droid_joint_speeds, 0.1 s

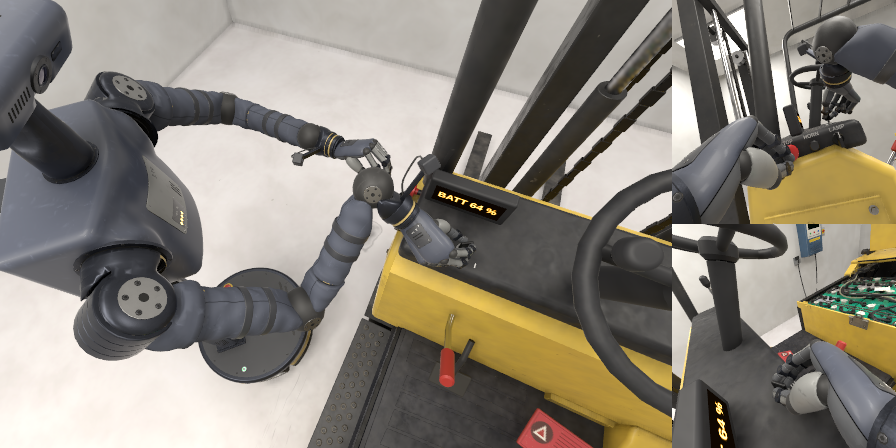R joints 39 4 -19 104 -40 -106 107, 635 -265 1190, 78 -9 -62, -12 -99 0, 4, tips 15 37 125, 24 56 126, 6 56 125, -10 40 66, -21 39 59. L joints 38 34 -55 105 -164 5 -129, 566 -28 1133, 39 -77 -50, -52 26 -81, 0, tips 15 -41 123, 21 -51 126, 4 -50 124, -12 -51 122, -27 -53 109. Torso joints 820. Camera 336 -422 1766, 12 45 -89, 94 -34 -4

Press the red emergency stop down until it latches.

[-0.09, 0.08, 0.07, 0.17, 0.22, 0.13, -0.16, 1.00, 0.011, 0.071, -0.038, -0.012, -0.047, -0.016, -0.005, -0.053, -0.023, 0.001, 0.008, -0.010, 0.000, 0.000, 0.000, 0.00, -0.01, 0.00, 0.01, -0.01, 0.01, 0.00, 1.00, 0.000, 0.000, 0.000, 0.000, 0.000, 0.000, 0.000, 0.000, 0.000, 0.000, 0.000, 0.000, 0.000, 0.000, 0.000, 0.000]
